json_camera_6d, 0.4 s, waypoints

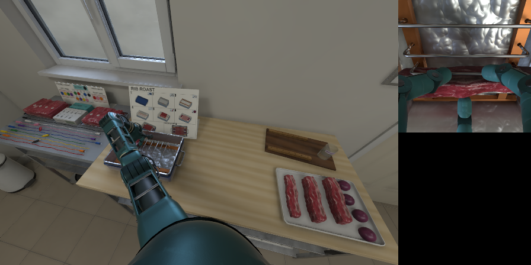R -346 75 782, -19 65 74, -65 48 -59, 41, tips 0 -27 152, 28 16 154, -24 14 152. Base. Head 0 47. Camera 698, 0 -68 -73
{"arm": {"position": [-0.346, 0.075, 0.782], "rotation": [0.737, 0.590, -0.330, -0.650, 0.483, -0.587], "gripper": 0.041, "thumb": [0.000, -0.027, 0.152], "index": [0.028, 0.016, 0.154], "middle": [-0.024, 0.014, 0.152]}, "base": [0.000, 0.000, 0.000], "head": [-0.001, 0.821]}

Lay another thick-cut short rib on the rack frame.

{"arm": {"position": [-0.340, 0.059, 0.763], "rotation": [0.736, 0.591, -0.329, -0.650, 0.484, -0.586], "gripper": 0.037, "thumb": [0.000, -0.027, 0.152], "index": [0.024, 0.014, 0.153], "middle": [-0.023, 0.014, 0.152]}, "base": [0.000, 0.000, 0.000], "head": [-0.001, 0.822]}
